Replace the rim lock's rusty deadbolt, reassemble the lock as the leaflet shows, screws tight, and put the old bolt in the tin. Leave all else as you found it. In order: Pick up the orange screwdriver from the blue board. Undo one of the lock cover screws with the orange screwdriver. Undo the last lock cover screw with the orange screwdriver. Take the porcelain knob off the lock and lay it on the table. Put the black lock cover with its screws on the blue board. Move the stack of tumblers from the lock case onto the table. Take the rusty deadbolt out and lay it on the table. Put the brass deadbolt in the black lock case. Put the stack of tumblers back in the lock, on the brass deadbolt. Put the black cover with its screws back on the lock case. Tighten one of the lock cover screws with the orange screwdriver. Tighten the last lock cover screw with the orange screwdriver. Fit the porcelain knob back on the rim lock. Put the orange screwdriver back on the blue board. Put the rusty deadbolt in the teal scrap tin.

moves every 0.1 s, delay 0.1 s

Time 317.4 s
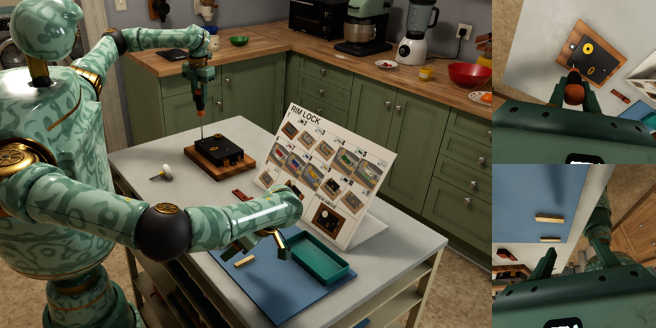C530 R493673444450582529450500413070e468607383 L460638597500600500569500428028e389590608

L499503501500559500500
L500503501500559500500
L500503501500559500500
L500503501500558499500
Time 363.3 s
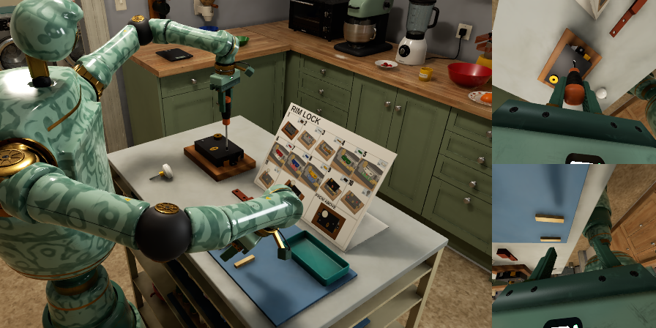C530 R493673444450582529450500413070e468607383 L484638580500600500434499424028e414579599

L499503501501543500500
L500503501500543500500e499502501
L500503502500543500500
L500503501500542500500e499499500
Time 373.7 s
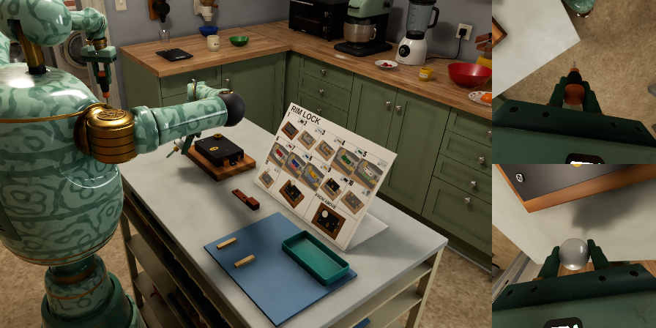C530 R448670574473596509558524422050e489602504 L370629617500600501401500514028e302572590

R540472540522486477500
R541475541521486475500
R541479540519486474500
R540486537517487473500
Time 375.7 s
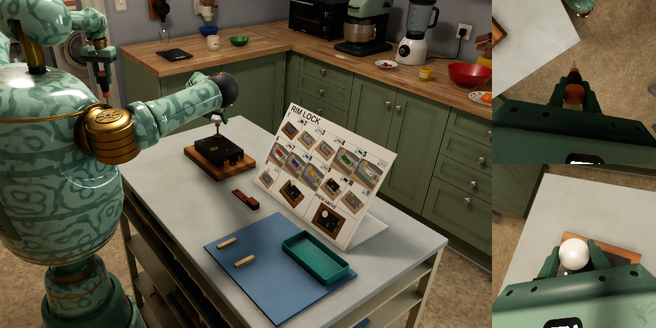C530 R476662603524582553591500459050e485594509 L370629617500600501401500514028e302572590

R500505499
R499505499
R499504499
R500504499
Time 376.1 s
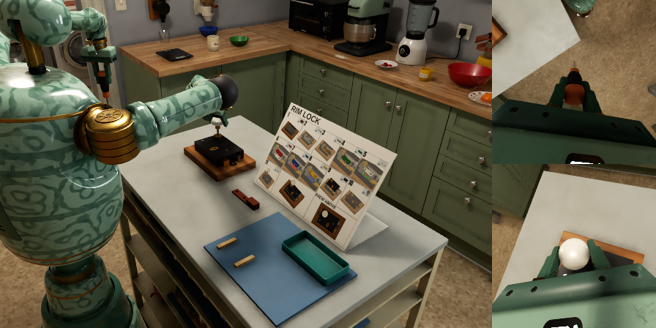C530 R476665604524582553591500459050e484596510 L370629617500600501401500514028e302572590

R500505499
R500505499
R499504499
R499504499
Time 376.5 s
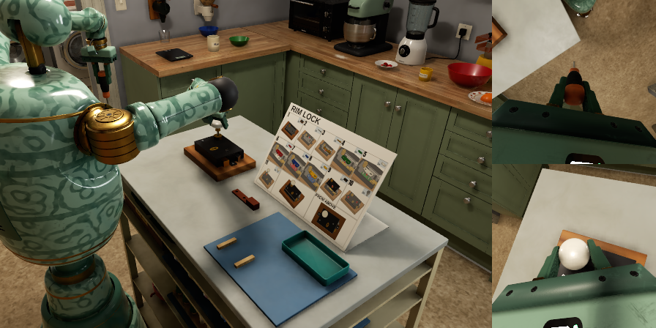C530 R476667604523582553591500459050e484597510 L370629617500600501401500515028e302572590

R500505499
R500505499
R500504499
R500504499
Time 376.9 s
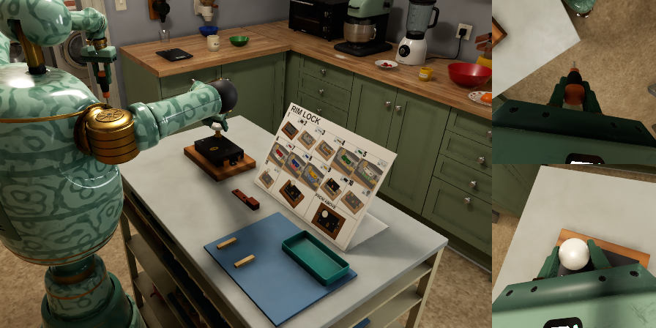C530 R476670604524582553591500459050e484599510 L370629617500600501401500515028e302572590

R500505499
R500505499
R500505499
R500504499
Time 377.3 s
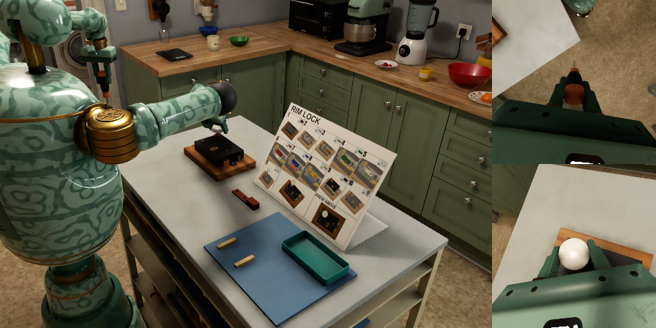C530 R476672604523582553591500459050e484600510 L370629617500600501401500515028e302572590

hold
R500499499
hold
hold
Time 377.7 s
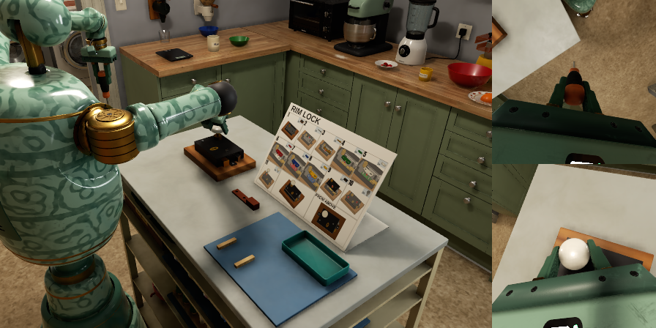C530 R476672604524582553591500459050e484600511 L370629617500600500401500514028e302572590

hold
hold
hold
R499499499500500500518
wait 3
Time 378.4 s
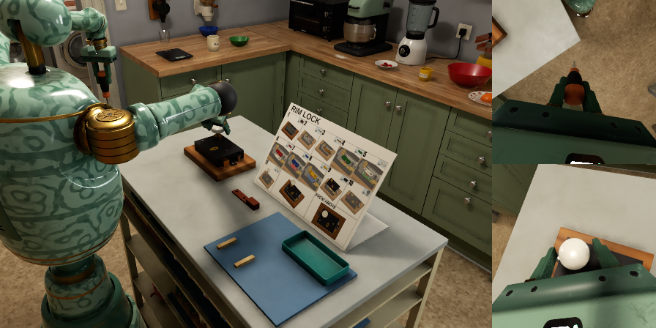C530 R476672604524582553591500459068e484600510 L370629617500600501401500515028e302572590

R500500500
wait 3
R499495496 L506498493500500497500
R497490493 L514497485499500493500
R496487491 L525495474498500487500
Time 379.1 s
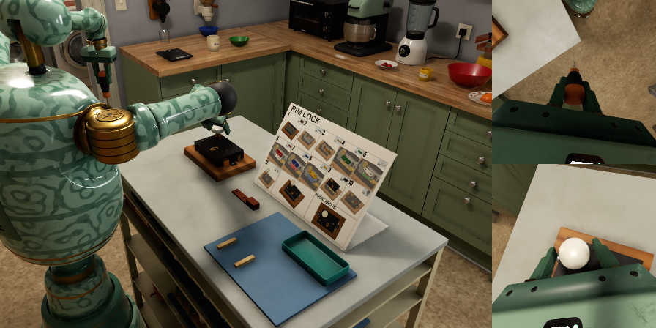C530 R476671603524582553591500459068e485599510 L372629615503600500401503514028e302572590

R495484490500501501500 L535493464497500481500
R491481488500502505500 L540492459496500479500e493509501
R486479487500504511478 L541491457495500478500e495511502
R477476487499509522500 L538491460495501477500e495507500
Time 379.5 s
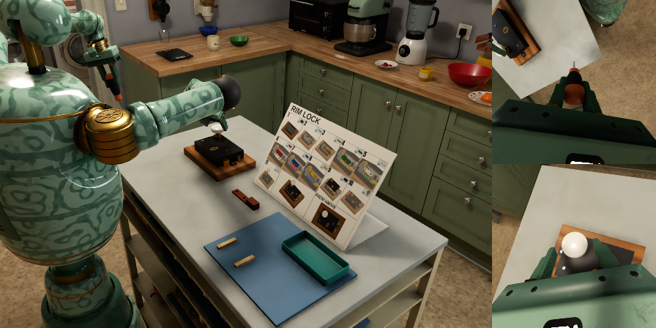C530 R473663598520583553590505457068e488594505 L388626600530595496406530514028e300575590

R468473487498513531500 L533491466496501479500e496503499
R462471488496515535500 L524492476497500484500e496501499
R460473489493516537500 L514495485498500489500e497504500
R459474490489516537500 L506498493
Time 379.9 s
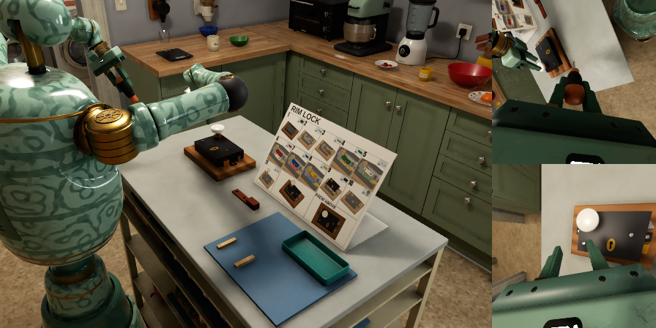C530 R459652593492588548569540439046e492594501 L401623587554584492417555513028e298576590

R457474490486516536500
R456473490484516535500
R457473490481515534500
R458473490478514533500
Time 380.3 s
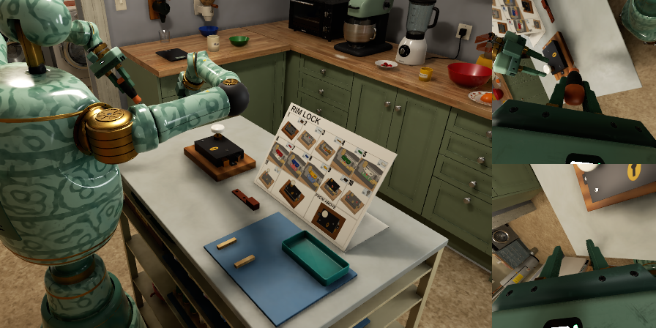C530 R440641588457583535525549416046e491598502 L402623586556582491419557512028e298576590

R459472490476513532500
R463473490475511529500
R469476491475509526500
R478483493480506520500 L500499499
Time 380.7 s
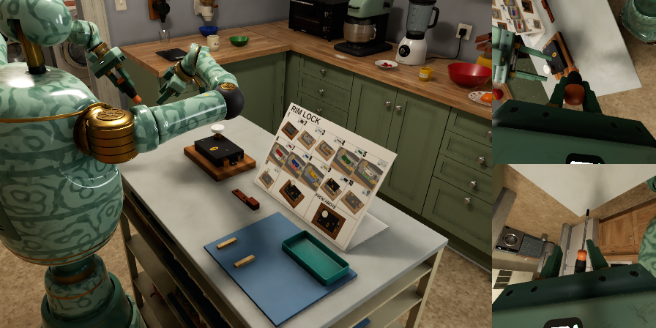C530 R424629584428567519491519402046e487602507 L401623586556582491419557512028e298576590

R486489495487503512500
R494495498494501506500
R498498499
hold
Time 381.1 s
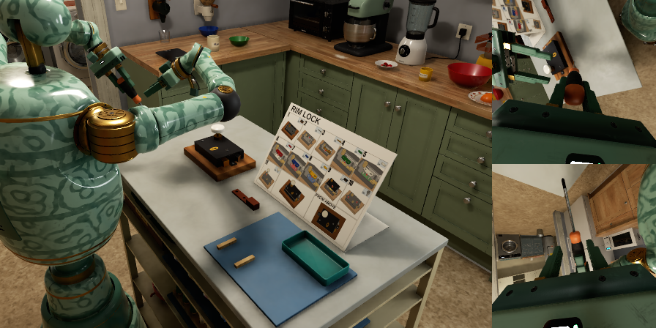C530 R419625583419557512485500401046e486604508 L402623586556582491419557512028e298576590

hold
R500503498499501500500
R498507497498502500500
R489512499
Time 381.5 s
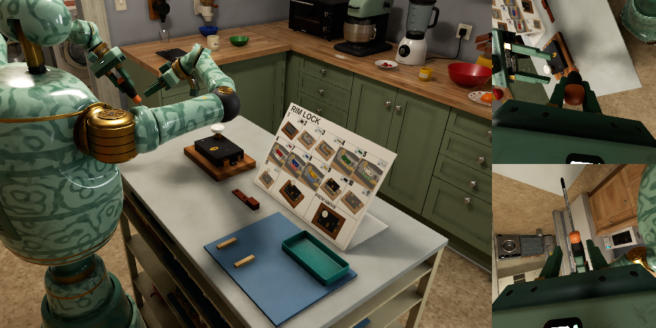C530 R419626582419557512484499401046e486605508 L402623586556582491419557512028e298576590

R480515502
R477515503
R478514503
R483512502
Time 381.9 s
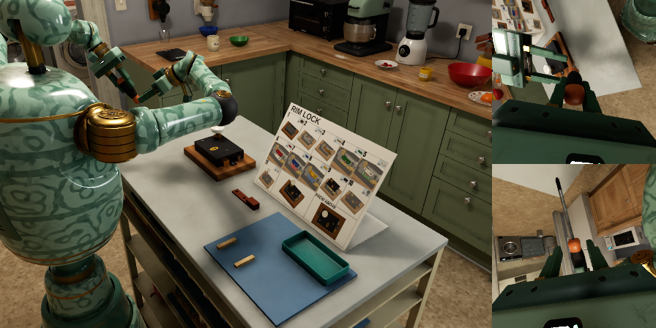C530 R411633583419557512484498401046e483609511 L401623586556582491419557512028e298576590

R488509501
R493505501
R497501500
hold
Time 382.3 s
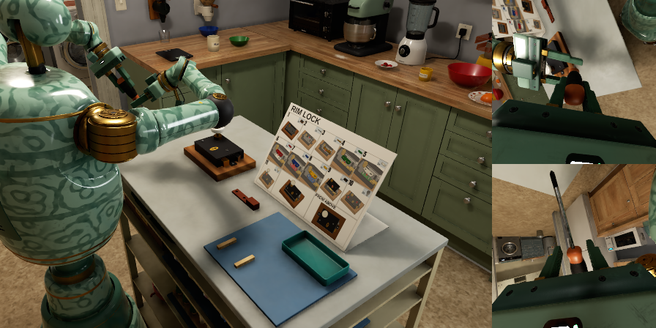C530 R406636584419557512484498401046e481610512 L402623586556582491419557512028e298576590

hold
R500499499499500500460
R500499499499500500460
R500500500500500500468
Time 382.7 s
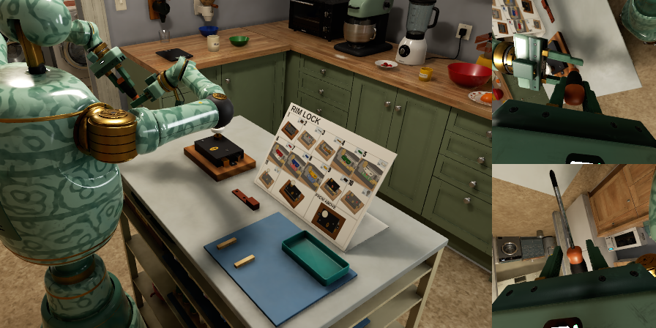C530 R406636584419557512484497401027e481610512 L402623586556582491419557512028e298576590

hold
hold
hold
L500499499500500500522
hold
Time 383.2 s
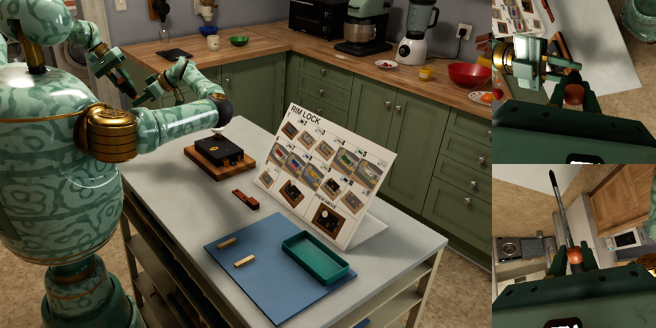C530 R406636584419557512484498401026e481610512 L402623586556582491419557512030e298576590

hold
hold
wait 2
L496495500
L493490501
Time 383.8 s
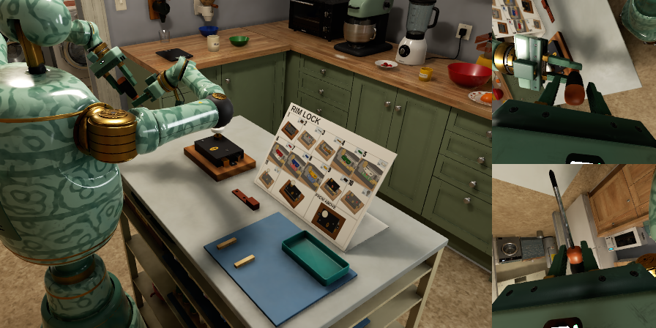C530 R406636584419557512484497401026e481610512 L401622586556582491419557512050e298576590

L490485501
L488482501
L486480502
R501499498 L486480502
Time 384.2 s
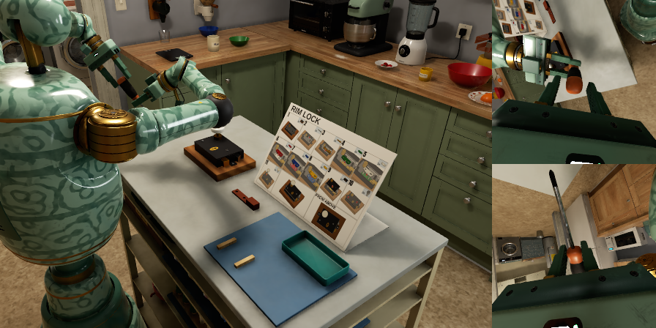C530 R406636584419557512484497401026e481610512 L396614587557582491419557512050e293575587

R504501494501499499500 L490485501
R510505487502498497500 L495492500500500500500
R519509477503497494500 L498496500
R527512468504496492500 L498497500
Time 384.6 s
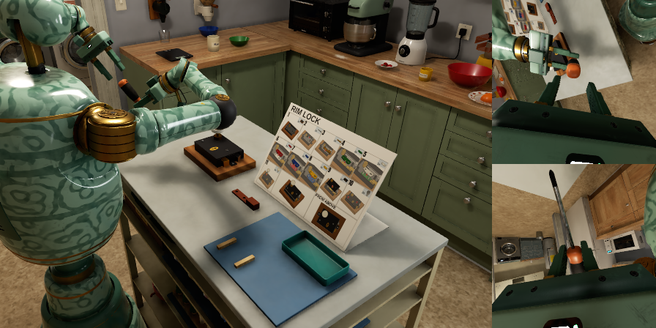C530 R411639578422561512486501401026e486610507 L393610588557582491419557512050e290575586

R531513462504494491500
R532514460504493490500
R532514460504493490500
R533514460504493490500
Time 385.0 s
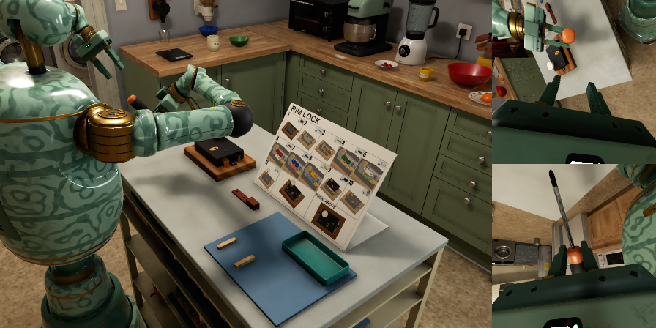C530 R425645561430570510495510401026e497608492 L392610588557582491419557512050e290575586

R534513460504493490500
R533513459503493490500
R533513459503492490500
R534513460503492490500
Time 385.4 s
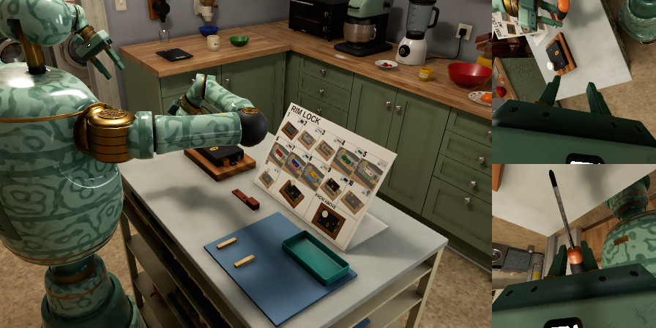C530 R439651544440579508508516402026e504605475 L393610588557582491419557512050e290575586

R534513460502492490500
R534513459502492490500e506490459
R534513460502492490500
R534512460502492490500
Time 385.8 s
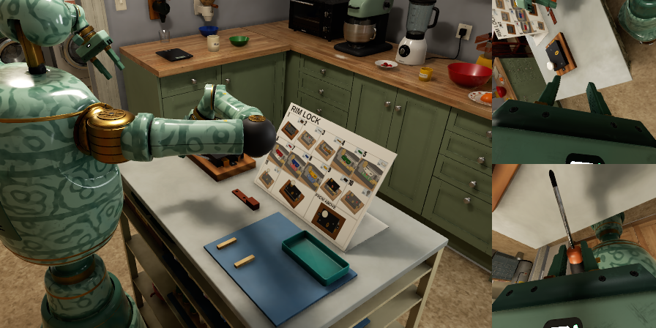C530 R454656526451587505522518404026e507602456 L393610588557582491419557512050e290575586

R534512460502492490500
R534513459501492490500
R534513459500491490500
R534513460500491490500
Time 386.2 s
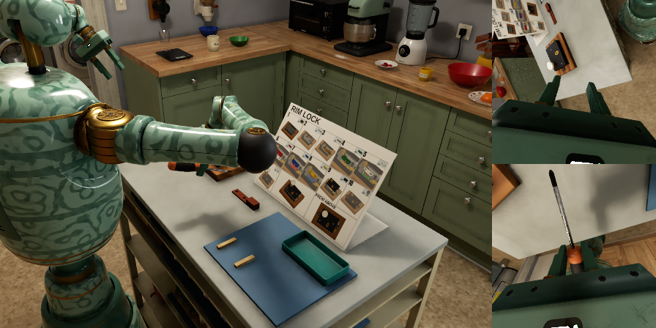C530 R469662509463593503536517408026e505601438 L393610588557582491419557512050e290575586

R535513460501491490500
R535513460501491491500
R534514460500492491500
R534515460499492490500
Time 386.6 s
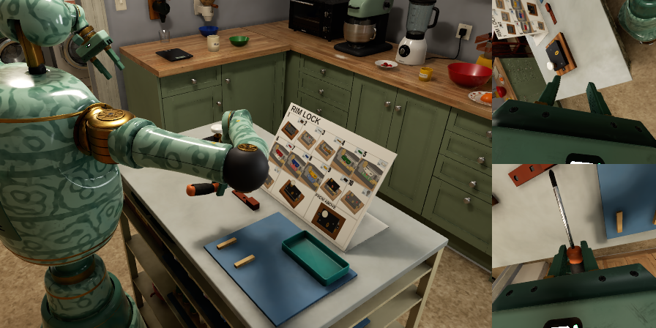C530 R484668491476597501549513414026e499602420 L393610588557582491419557512050e290575586

R534516460499491490500
R534517460499491491500
R533519461499491491500e483500475
R532521463499492491500e485501479
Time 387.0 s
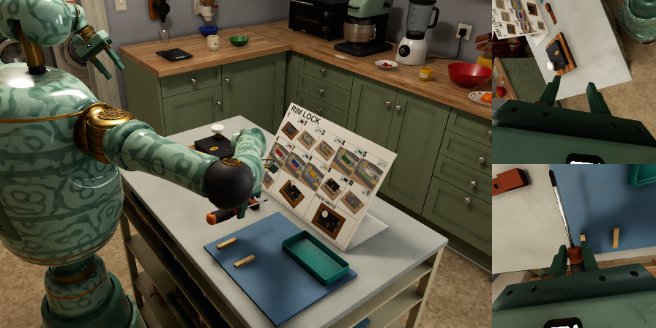C530 R498676475489599498562505421026e491601408 L392610588557582491419557512050e290575586

R525522471499494493500e490501487
R517522481499496496500e497500495
R509522490e502501501
R503520497e504502505
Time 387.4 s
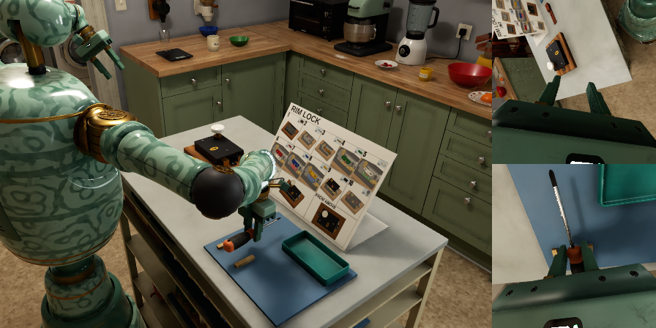C530 R506686466495600496567500426026e489602405 L393610588557582491419557512050e290575586

R500516500500500499500e504502506
R500511500e503501505
R500506499e501500502
Re499501501
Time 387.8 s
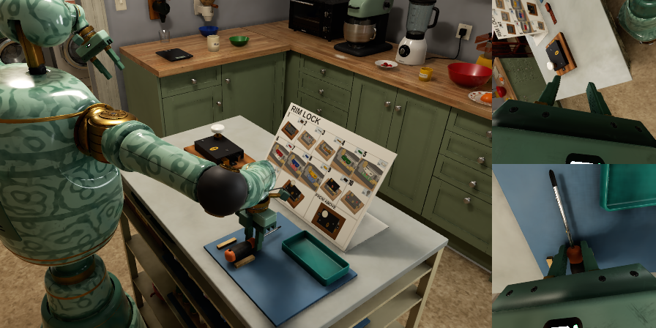C530 R506691465496600496567500426026e491602407 L393610588557582491419557512050e290575586

hold
hold
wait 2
R500500500
R500503500499501501500
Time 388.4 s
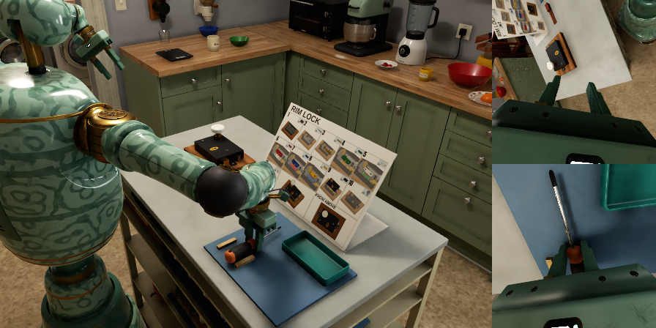C530 R506691465496600496567500426026e490603406 L393610588557582491419557512050e290575586

R499505500
R500505500
R500505500500501500500
R500500500500500500500
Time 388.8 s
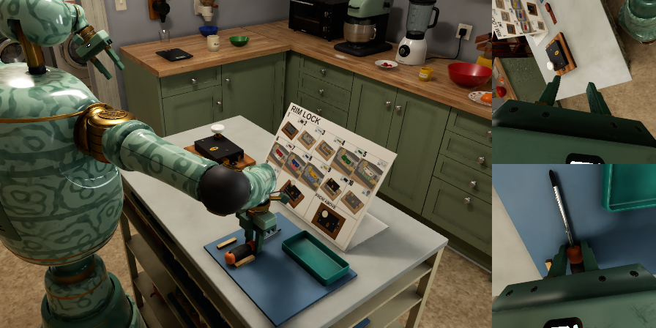C530 R506693466495600495566500425026e491603408 L392610588557582491419557512050e290575586

hold
hold
hold
hold
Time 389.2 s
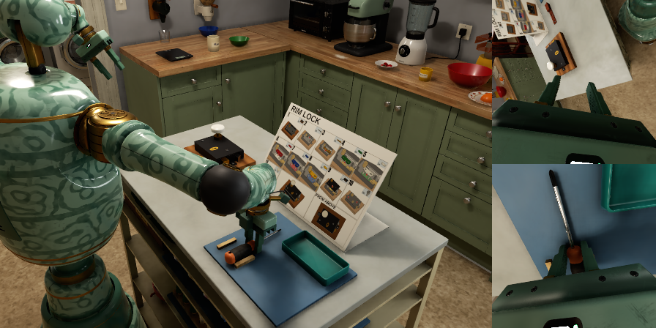C530 R506693466495600495566500425026e492603408 L392610588557582491419557512050e290575586

hold
R500500500500501500510
R500500500500501500509
hold
hold
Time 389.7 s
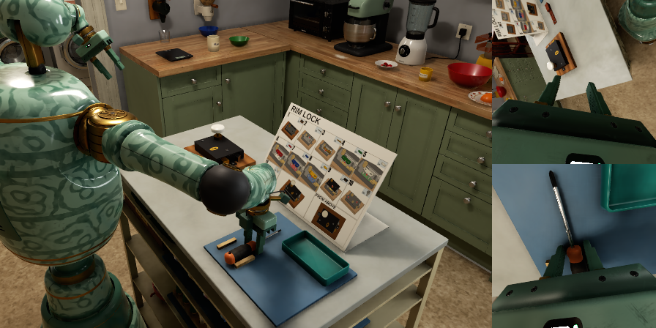C530 R506693466495600495566500425035e492603408 L392610588557582491419557512050e290575586

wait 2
R500494500
R500488500
R500483500
R501480502
